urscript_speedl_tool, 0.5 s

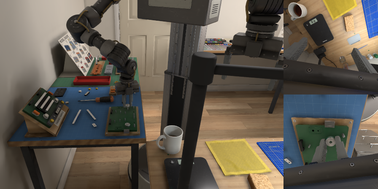R -65 536 903, 0 100 0, 95 0 31, 23. L 298 227 525, 0 100 0, 81 0 -59, 110. Camera 590, 1 47 88, 100 -2 0

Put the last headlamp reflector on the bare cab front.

speedl(in_tool([-0.002, 0.000, 0.008, 0.00, 0.00, 0.00]), a=5) # right
rq_move(254) # right
speedl(in_tool([0.000, 0.000, 0.000, 0.00, 0.00, 0.00]), a=5) # left
rq_move(0) # left
